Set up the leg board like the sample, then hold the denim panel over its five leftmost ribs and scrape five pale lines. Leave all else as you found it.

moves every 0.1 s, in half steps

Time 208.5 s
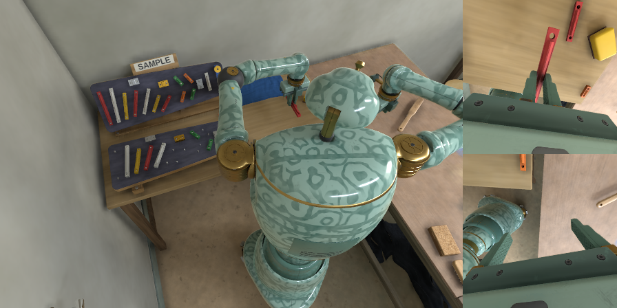C557 R637739444500600500582500557110e692685396 L556747476500600501595500531013e495680443

L392490483498508501500
L387498482498508501500
L387500482498506501500
L387502482498506501500
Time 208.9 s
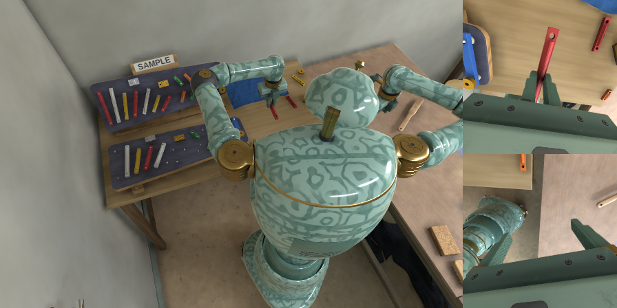C557 R637739444500600500582500557110e692685396 L532746472500600501596500526013e473678439

L385502483498506501500
L384500482500506500500
L386500481500506500500
L387502482498506501500
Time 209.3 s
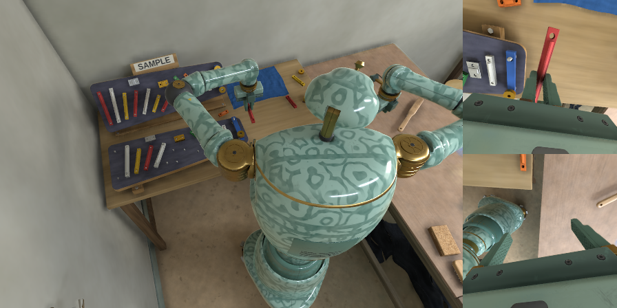C557 R637739444500600500582500557110e692685396 L508746469500600501598499522013e452679428

L385502483498506501500
L385502483498506501500
L387500482500506503500
L388500481500506503500
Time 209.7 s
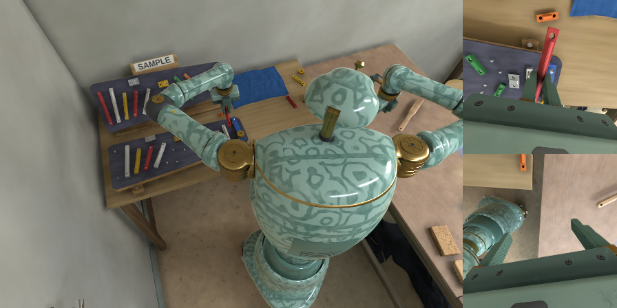C557 R637739444500600500582500557110e692685396 L484746465500600500598500517013e437681414

L387500482500506500500
L387500482500506500500
L387500482500506500500
L390498483500506503500
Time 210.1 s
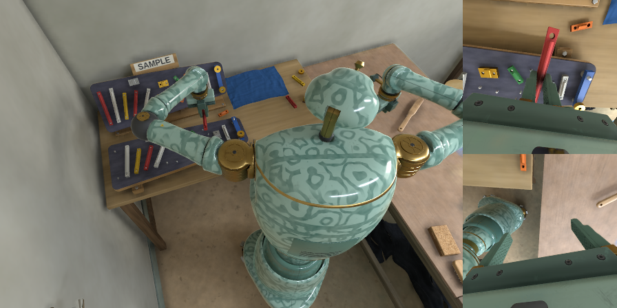C557 R637739444500600500582500557110e692685396 L460746462501600500599499513013e428683399

L390498483500506503500
L387500482501506502500
L387500482500506500500
L388498484500506500500
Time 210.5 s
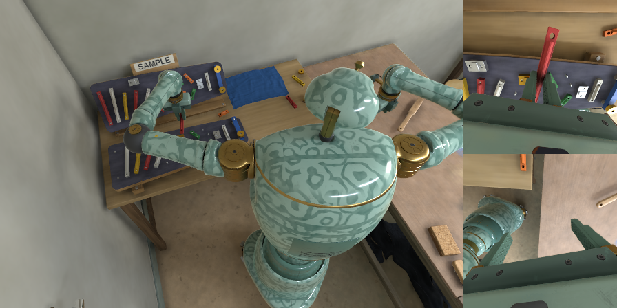C557 R637739444500600500582500557110e692685396 L436746458501600500600499508013e423685388

L390498483500506503500
L390498483500506503500
L390500483501506502500
L391500484501506502500
